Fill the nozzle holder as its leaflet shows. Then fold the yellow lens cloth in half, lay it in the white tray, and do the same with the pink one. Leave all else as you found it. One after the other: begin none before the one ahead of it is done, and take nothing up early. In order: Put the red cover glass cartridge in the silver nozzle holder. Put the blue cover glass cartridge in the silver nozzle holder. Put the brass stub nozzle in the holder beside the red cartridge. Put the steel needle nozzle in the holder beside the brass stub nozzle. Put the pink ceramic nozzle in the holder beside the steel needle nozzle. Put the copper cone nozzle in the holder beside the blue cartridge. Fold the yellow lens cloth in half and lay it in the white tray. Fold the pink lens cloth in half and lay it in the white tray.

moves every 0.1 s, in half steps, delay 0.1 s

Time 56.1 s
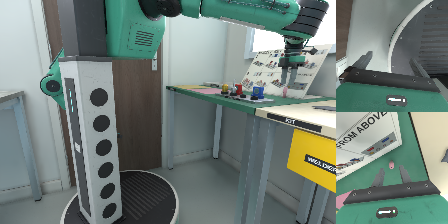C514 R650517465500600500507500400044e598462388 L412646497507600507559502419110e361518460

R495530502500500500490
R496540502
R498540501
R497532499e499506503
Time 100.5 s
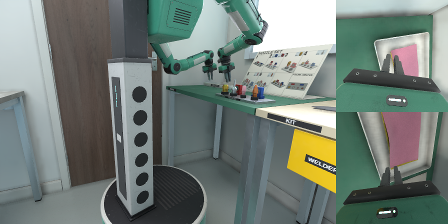C514 R615520576529595515588468536012e607452476 L595517626527590534595470503012e508494554

R498472496502500495500 L497472497501500493500
hold
hold
hold
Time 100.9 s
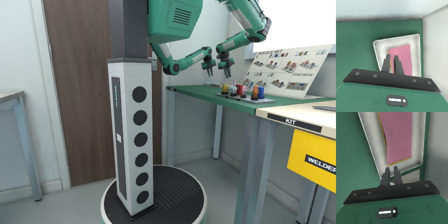C514 R615513576533593517586463535012e609450474 L595511626532588536593464502012e507495553

hold
hold
hold
L500496496
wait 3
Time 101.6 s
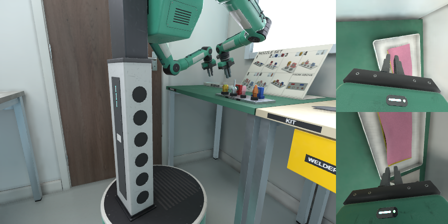C514 R615513576533593517586463535012e609450475 L595511626532588536593465502012e507495553

R480486489500500500518 L481486491500500500518
R460474481500500500540 L461474482500500500540
R444462473500500500535 L443462475500500500531
R437458472500500500526e508490494 L435458472500500500522
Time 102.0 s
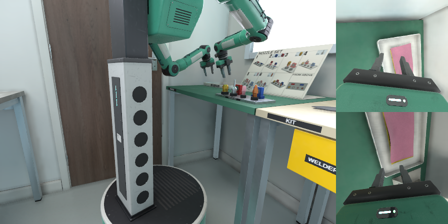C514 R609510573533593517586463535054e610450473 L590507623532588536593465502057e505497552

R443464475e506488499 L445464475
R459474483 L461476482
R481488491 L481488491
L494494496
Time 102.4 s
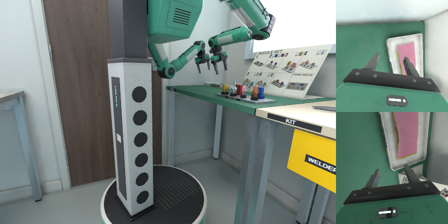C514 R599503569533593517586463535070e612448472 L579501619533588536593464502070e499501550

hold
R498498496
hold
hold
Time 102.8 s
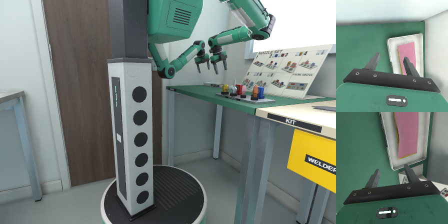C514 R598503569533593516586463535070e612448472 L579501619532588536593465502070e498501550

hold
hold
hold
hold
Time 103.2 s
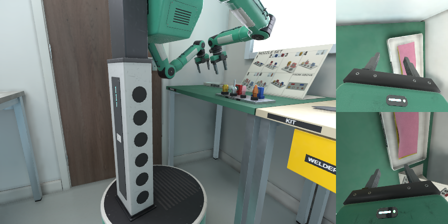C514 R598503569533593516586463535070e612448472 L579501619532588536594465502070e498501550

hold
hold
hold
hold
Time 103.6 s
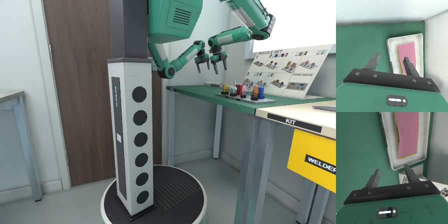C514 R598503569533593516586463535070e612448472 L579501619532588536594465502070e498501550

done
